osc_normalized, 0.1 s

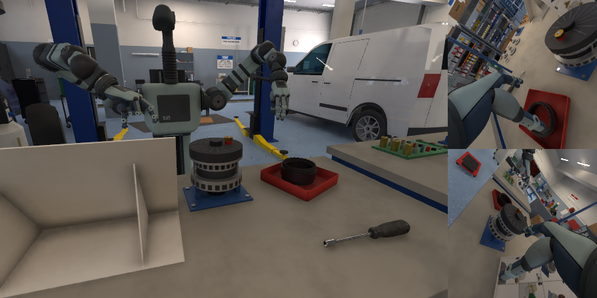R 486 -139 241, 10 19 -98, 40 89 22, 81, tips 12 -10 103, 20 89 104, 6 89 105, -8 34 55. L 496 313 242, 0 -1 -100, -97 25 0, 81, tips 12 11 103, 20 -89 104, 6 -89 105, -8 -34 55. Base. Camera 1185 -105 384, -90 29 -33, 31 95 1

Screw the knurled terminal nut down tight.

done
